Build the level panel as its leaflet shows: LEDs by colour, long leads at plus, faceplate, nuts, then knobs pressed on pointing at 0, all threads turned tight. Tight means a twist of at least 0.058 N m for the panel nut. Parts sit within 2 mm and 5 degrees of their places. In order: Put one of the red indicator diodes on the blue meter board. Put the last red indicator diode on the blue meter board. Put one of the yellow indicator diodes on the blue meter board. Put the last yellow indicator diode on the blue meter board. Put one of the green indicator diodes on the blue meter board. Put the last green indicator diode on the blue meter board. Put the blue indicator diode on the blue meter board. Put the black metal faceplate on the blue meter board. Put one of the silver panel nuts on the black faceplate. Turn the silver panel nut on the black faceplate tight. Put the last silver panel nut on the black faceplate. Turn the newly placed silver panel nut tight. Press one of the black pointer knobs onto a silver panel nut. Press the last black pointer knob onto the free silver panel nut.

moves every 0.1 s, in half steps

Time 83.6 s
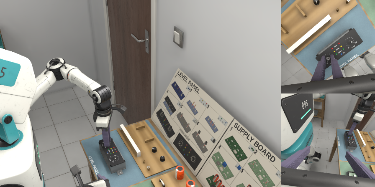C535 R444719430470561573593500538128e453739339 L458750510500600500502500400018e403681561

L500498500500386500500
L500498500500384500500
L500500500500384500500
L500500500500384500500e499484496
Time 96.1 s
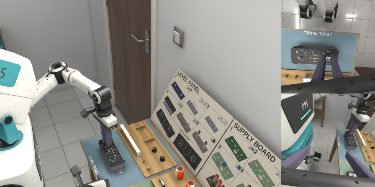C535 R444719430470561573593500538128e453739339 L458750510500600500431500573018e404688562

L499500498500384500500
L500500500500384500500e497486500
L500500500500384500500
L500500500500384500500
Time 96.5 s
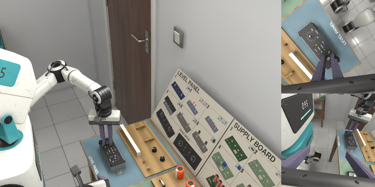C535 R444719430470561573593500538128e453739339 L458750510499600500400499494018e404685562

L500500500500384500500
L500500500500384500500
L500500500500384500500e497488500
L500500500500384500500
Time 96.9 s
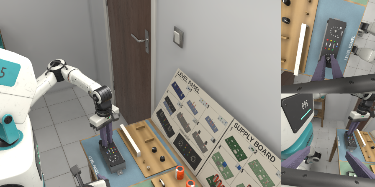C535 R444719430470561573593500538128e453739339 L458750510499600500441499419018e404684561

L502498499502386499500
L500500500502386499500
L500500500500384500500e494486499
L500500500500384500500
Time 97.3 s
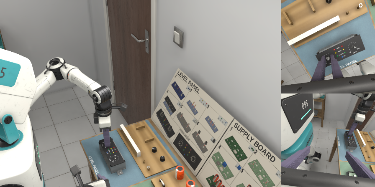C535 R444719430470561573593500538128e453739339 L458750510500600500513500401018e403682561

L500500500500384500500
L500500500500384500500
L500500500500384500500e496484498
L500500500500386500500
